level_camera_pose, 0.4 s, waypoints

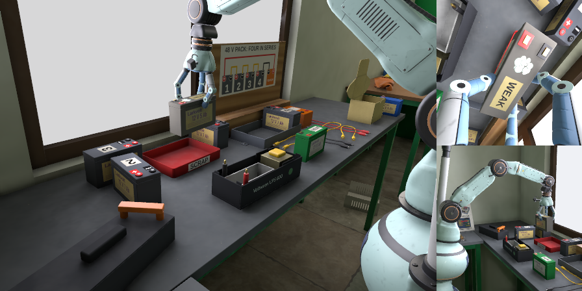R -57 223 927, -8 100 -3, -74 -4 67, 64, tips 0 -34 147, 36 25 147, -33 27 146. Base. Camera 438, 1 37 93, 100 -4 0
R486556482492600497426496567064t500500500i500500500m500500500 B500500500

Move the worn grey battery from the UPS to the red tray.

R481573486488599496426494567050t500534484i492477495m510474494
